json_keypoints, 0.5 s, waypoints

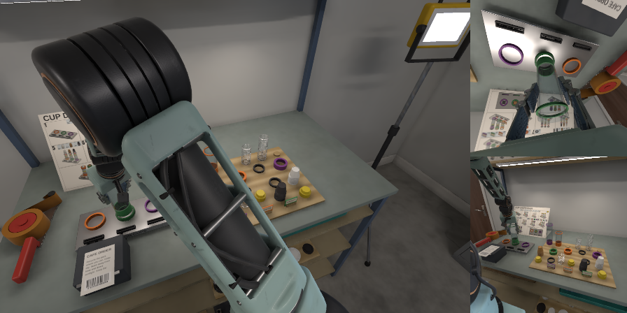R 575 286 135, 41 23 -88, -50 87 -1, 50. Base. Camera -1 105 691, 71 -27 -65, -36 -93 0
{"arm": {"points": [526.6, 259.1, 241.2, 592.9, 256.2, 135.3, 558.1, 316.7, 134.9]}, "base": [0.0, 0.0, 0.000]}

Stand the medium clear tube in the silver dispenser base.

{"arm": {"points": [526.0, 258.4, 239.4, 589.9, 260.4, 133.6, 560.3, 311.8, 133.4]}, "base": [0.5, 0.4, 0.000]}
